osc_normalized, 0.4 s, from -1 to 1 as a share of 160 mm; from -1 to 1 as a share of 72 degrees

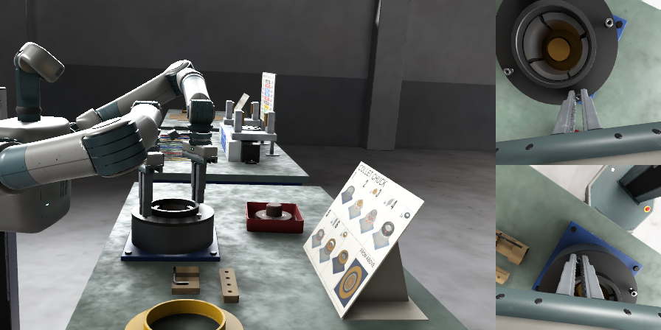R 414 -89 120, 0 0 -100, -56 83 0, 11. L 528 76 120, 0 0 -100, -64 77 0, 12. Base. Camera 756 -1365 520, -6 98 -20, 100 7 5

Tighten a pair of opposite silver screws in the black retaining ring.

[0.002, 0.002, -0.001, -0.001, 0.000, -0.713, 1.00, -0.003, 0.006, -0.001, -0.008, 0.000, -0.716, 1.00, 0.000, 0.000, 0.000]
